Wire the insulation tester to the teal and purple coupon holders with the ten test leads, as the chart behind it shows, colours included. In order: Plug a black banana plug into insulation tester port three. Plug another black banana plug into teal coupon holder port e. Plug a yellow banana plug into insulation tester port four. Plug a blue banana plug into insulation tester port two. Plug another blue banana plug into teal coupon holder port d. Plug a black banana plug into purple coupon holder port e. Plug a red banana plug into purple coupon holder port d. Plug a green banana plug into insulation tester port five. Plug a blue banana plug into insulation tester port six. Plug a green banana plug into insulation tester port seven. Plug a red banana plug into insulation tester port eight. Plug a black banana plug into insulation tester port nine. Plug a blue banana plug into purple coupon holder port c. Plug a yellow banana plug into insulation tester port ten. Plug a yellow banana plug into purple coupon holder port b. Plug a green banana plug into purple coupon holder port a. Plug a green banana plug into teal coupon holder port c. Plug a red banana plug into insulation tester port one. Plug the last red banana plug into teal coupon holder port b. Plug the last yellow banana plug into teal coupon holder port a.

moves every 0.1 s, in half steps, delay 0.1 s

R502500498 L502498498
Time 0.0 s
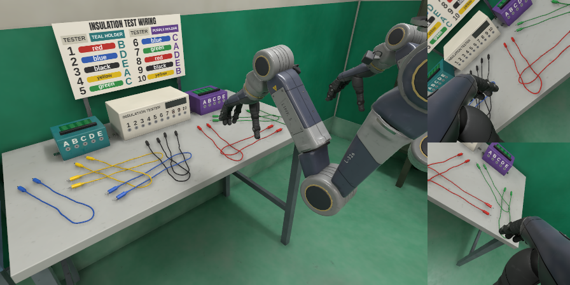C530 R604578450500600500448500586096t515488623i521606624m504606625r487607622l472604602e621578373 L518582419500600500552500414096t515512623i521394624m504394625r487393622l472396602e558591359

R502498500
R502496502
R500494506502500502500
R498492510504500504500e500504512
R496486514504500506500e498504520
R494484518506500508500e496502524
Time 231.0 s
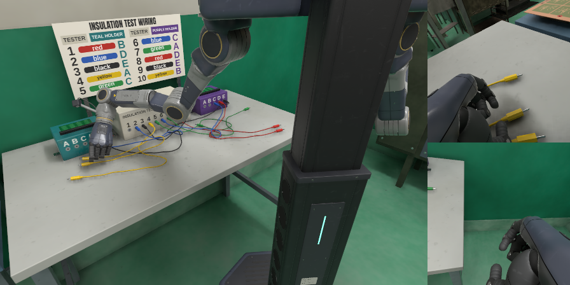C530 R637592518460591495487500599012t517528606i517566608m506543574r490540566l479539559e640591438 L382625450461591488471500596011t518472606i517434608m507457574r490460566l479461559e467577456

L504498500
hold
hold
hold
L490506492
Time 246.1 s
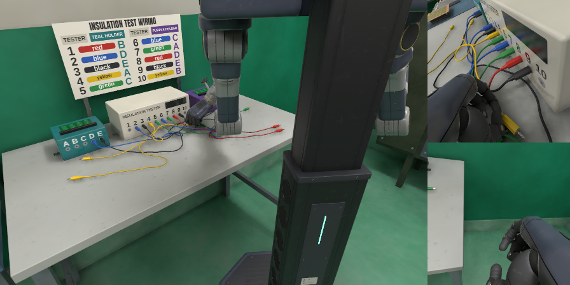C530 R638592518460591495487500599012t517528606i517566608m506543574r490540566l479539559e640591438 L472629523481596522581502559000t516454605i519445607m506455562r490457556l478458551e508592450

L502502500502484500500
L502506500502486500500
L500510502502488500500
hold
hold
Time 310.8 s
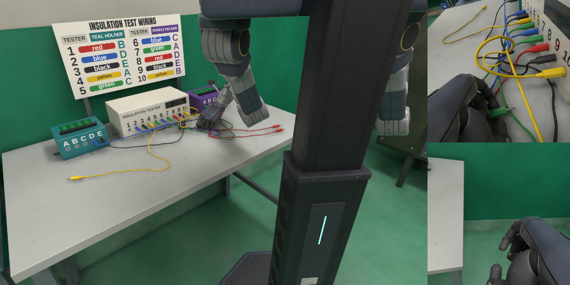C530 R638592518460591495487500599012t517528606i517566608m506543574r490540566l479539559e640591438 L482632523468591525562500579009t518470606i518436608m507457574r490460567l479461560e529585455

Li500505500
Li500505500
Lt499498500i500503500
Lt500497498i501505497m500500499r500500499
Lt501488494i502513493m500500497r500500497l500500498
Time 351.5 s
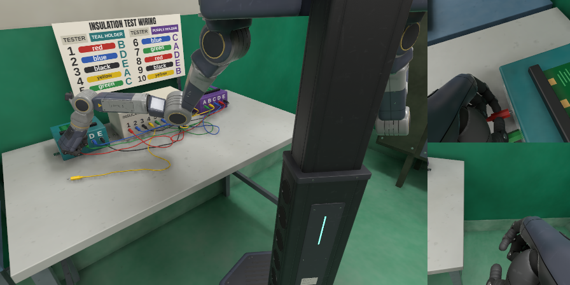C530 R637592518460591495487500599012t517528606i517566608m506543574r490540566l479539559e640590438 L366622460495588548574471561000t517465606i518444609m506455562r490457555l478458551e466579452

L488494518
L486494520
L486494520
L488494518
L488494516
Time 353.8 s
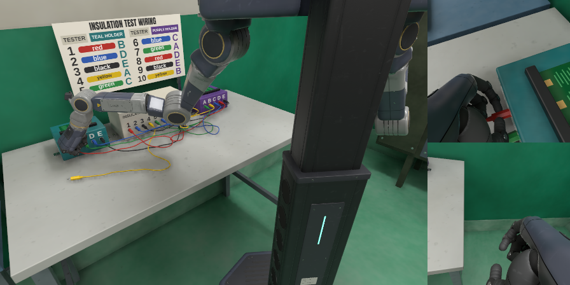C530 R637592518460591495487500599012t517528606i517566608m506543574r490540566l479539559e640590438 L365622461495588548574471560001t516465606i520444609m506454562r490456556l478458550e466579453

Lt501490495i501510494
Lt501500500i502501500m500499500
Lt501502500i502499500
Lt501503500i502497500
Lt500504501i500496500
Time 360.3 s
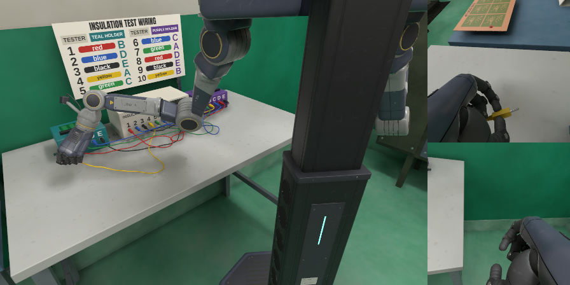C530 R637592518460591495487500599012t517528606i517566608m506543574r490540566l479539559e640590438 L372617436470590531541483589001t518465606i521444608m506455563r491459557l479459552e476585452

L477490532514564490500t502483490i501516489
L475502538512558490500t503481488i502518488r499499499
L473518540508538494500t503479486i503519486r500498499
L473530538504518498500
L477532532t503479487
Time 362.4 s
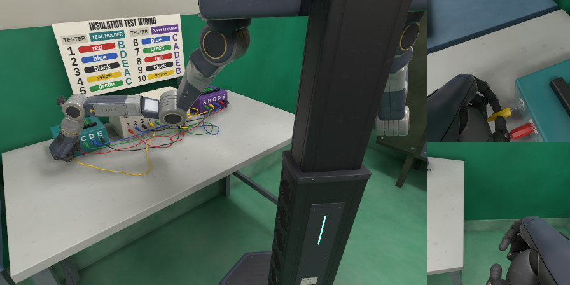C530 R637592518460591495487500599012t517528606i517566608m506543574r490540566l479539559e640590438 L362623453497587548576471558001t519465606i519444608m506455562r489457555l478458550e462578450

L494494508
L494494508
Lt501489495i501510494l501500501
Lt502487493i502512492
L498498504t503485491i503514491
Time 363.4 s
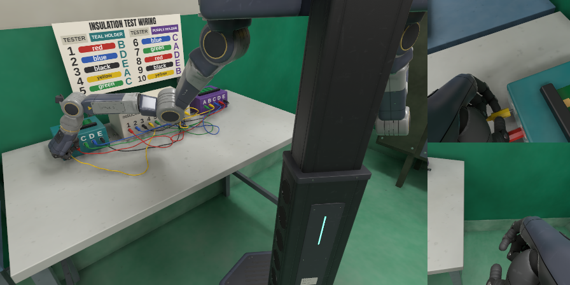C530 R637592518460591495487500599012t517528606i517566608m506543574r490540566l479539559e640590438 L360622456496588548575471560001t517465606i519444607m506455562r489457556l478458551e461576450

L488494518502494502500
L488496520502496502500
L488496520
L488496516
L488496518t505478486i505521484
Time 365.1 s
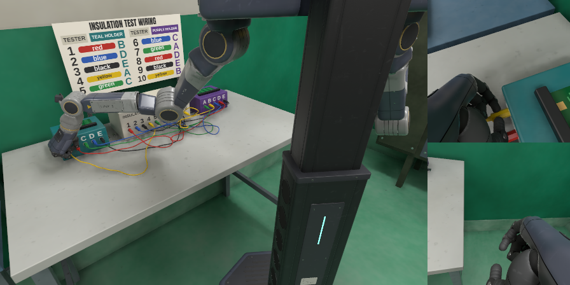C530 R637592518460591495487500599012t517528606i517566608m506543574r490540566l479539559e640590438 L359622457496588548574471560001t516465606i518443608m506455562r489457556l478458551e460575451

L502500498t500503500i500497500
Lt500504500i500497500
Lt500508500i499492499m500501505r500502504l500502504
Lt501508501m500501506l500501503
Lt501507501i499496500m500500506r501502507l501502506
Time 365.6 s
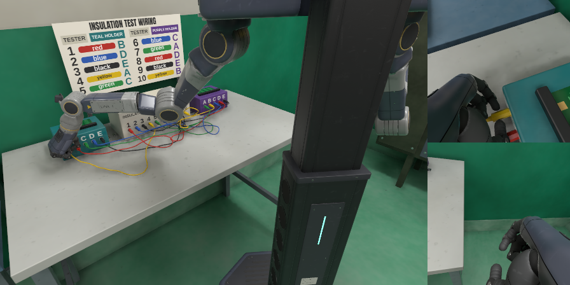C530 R637592518460591495487500599012t517528606i517566608m506543574r490540566l479539559e640590438 L359622457496588548574471560010t516471606i518436608m506456565r489458558l478460553e460575451

Lt501505501m500500506r500500504l501500503
L502498498m500500506r500500504l500500503
L500486494t500501501r500500502l500500502
L502470486500500502500t499500500r500500502
L512454470496500508500t500496500r500500502
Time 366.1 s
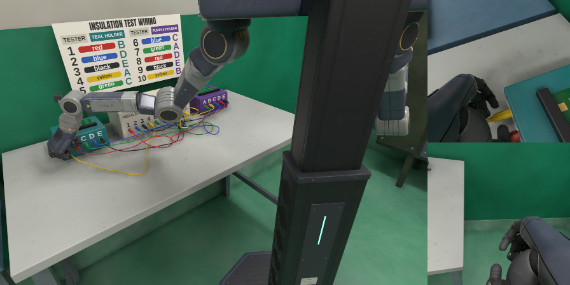C530 R637592518460591495487500599012t517528606i517566608m506543574r490540566l479539559e640590438 L359620456496588548575471560017t518477607i517434608m506456573r490459564l478460558e460575451

L525450458490500512500t500495500l501500501
L527458462490500512500t500496500m500500501r500501501
L522472472492500510500r500501501
L512486484l500500501
hold
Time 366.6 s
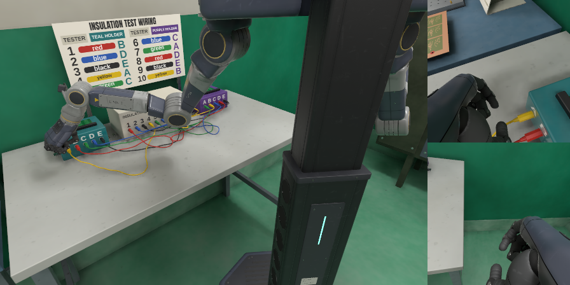C530 R637592518460591495487500599012t517528606i517566608m506543574r490540566l479539559e640590438 L364610447487590542577482562012t517472607i517434608m506456574r490460566l479460559e466580451

hold
hold
hold
hold
Rt499491500i499508500 L522496506500512502500t499508500i499492499
Rt498485505i498516506 L546492515500526502500t498514504i498484505
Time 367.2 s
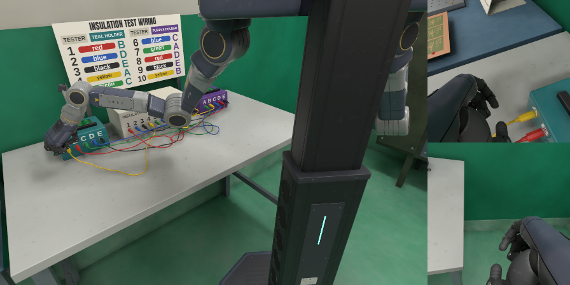C530 R637592518460591495487500599012t517528606i517566608m506543574r490540566l479539559e640590438 L364610447488590542577482562012t517472607i517434608m507456574r490460566l478461560e466580450

Rt497483513i497522517 L574488529498542502500t498517512i498478516
Rt499478516i499526516 L599482538498558504500t499522516i499474516
Rt499475512i500520509 L615480544500566506500t501526512i500476508
Rt501480504i501511501 L619480546500570506500t501521505
Ri500507498 L621482548500570504500t500511500
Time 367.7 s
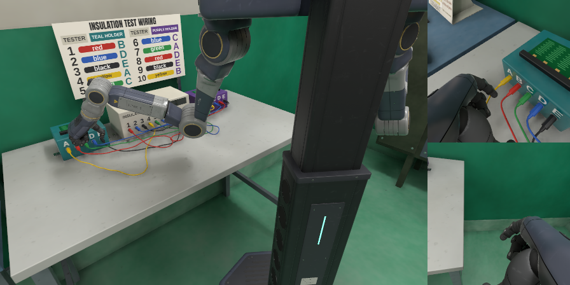C530 R637592518460591495487500599056t515500623i515599625m506543574r490540566l479539559e640590438 L386606456502591542596486524056t516500623i515401625m506456575r490460566l478461560e481590446

Rt500495499 L621482550502570504500t499504499
L621482550502572504500
L621482548502572502500
Ri500504499 L621480548504570502500
L621480550504570502500
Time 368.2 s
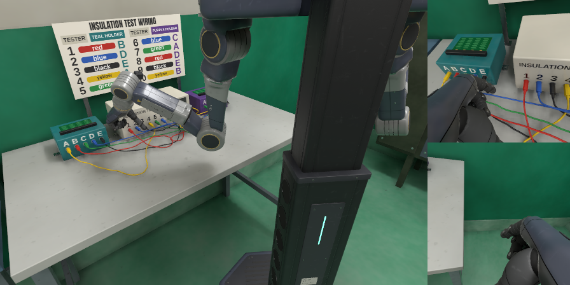C530 R637592518460591495487500599070t515488623i515601625m506543574r490540566l479539559e640590438 L417602468521591534593491466071t516512623i515394623m506456575r490460566l478461560e495596436

L621482550504570502500
L621482550504570502500
L623480550506572500500
L623480550506570500500
L619482548506568500500
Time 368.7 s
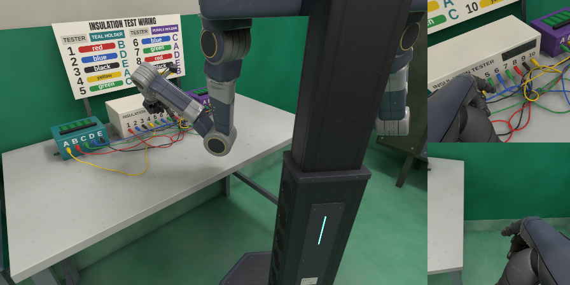C530 R637592518460591495487500599072t515488623i515605624m506543574r490540566l479539559e640590438 L451597481536592517553496415071t515512623i515394623m506456575r490460566l478461560e501597431

L609484544506562498500
L585486535504548498500
L556490523502534498500
L528494512502518498500
hold
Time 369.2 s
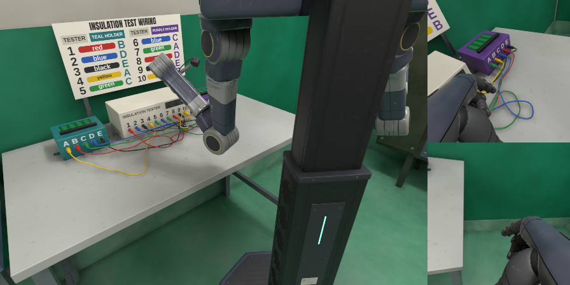C530 R638592518460591495487500599072t515488623i515605624m506543574r490540566l479539559e640590438 L480593493540592499498500400071t515512623i515394623m506456575r490460566l478461560e501597433

L500500498
hold
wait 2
L498500498
L496500498
hold
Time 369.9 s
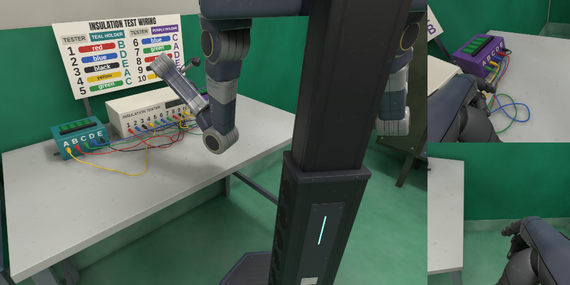C530 R637592518460591495487500599072t515488623i515605624m506543574r490540566l479539559e640590438 L481592493541591498495500400071t515512623i515394623m506456575r490460566l478461560e501597433

hold
hold
hold
hold
hold
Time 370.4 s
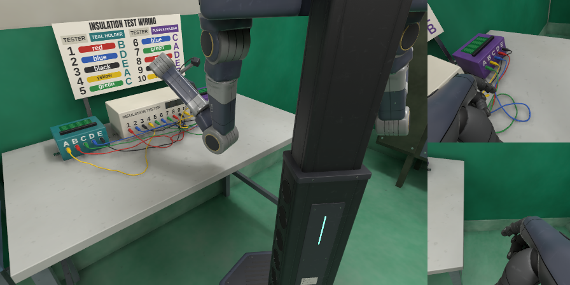C530 R637592518460591495487500599072t515488623i515605624m506543574r490540566l479539559e640590438 L481593493541591498495500400071t515512623i515394623m506456575r490460566l478461560e501597433

hold
hold
hold
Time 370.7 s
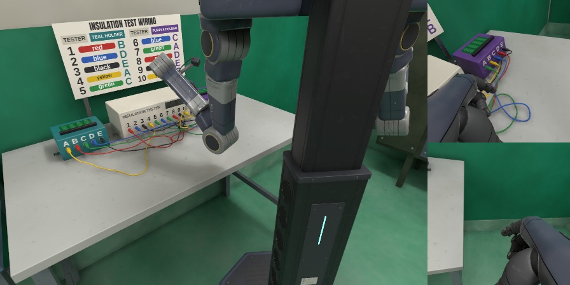C530 R637592518460591495487500599072t515488623i515605624m506543574r490540566l479539559e640590438 L481592493541591498495500400071t515512623i515394623m506456575r490460566l478461560e501597433

hold
hold
hold
hold
hold
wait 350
done
